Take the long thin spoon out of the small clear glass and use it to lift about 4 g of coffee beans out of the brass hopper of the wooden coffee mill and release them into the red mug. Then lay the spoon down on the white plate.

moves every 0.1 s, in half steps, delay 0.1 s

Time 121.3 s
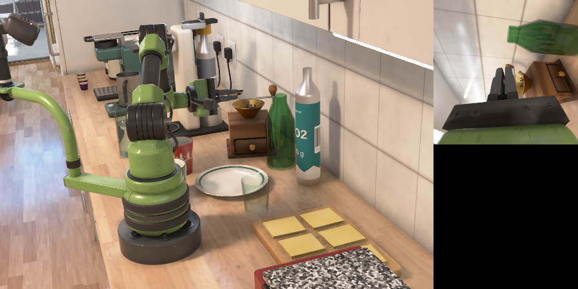C521 R505611622594506533504595470003

R498500502500490500500
R498500502500486502500
R497500504500480502500
R497500506500474500500
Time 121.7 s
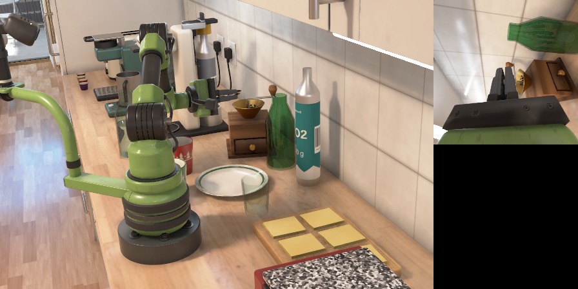C521 R505611622592506538506595470003

R495500509500468500500
R493502509500464500500
R489502509500460500500
R487502510500460500500
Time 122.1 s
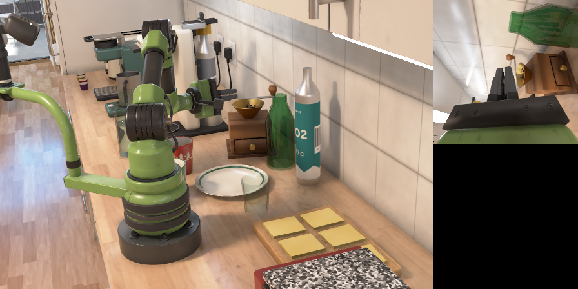C521 R504611623585506553511595472003

R485502510500458500500
R483502510500458500500
R479502511500458500500
R475504509500458500500
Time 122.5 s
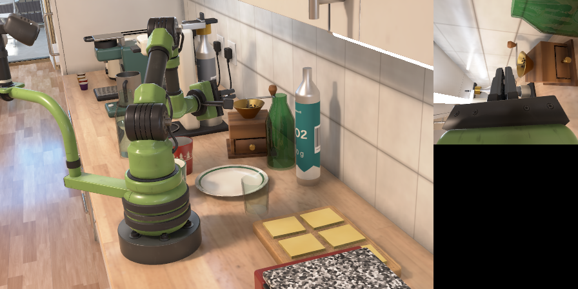C521 R502611625571506571517595475003

R471504510500458500500
R469504508500458500500
R467504508500458500500
R467504506500460502500
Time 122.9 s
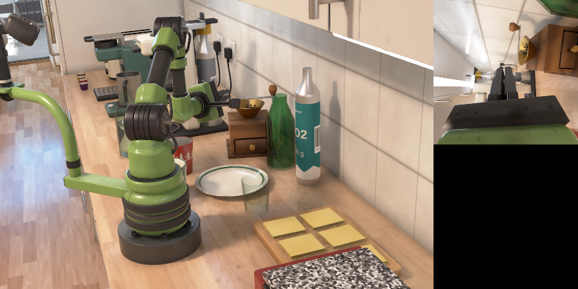C521 R498612626553506585522595479003

R465504506500460502500
R461504507500460500500
R460504505500460500500
R458504505500460500500
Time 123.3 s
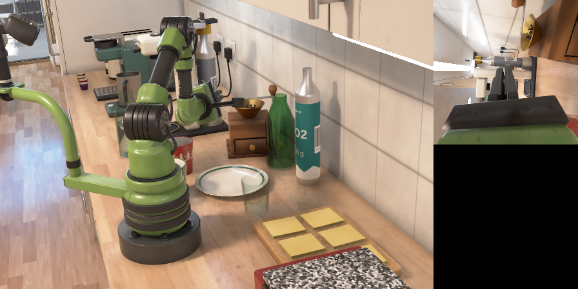C521 R493612627536506593525595484003

R458506503500460500500
R458506503500460500500
R458506503500458500500
R458506503500458500500
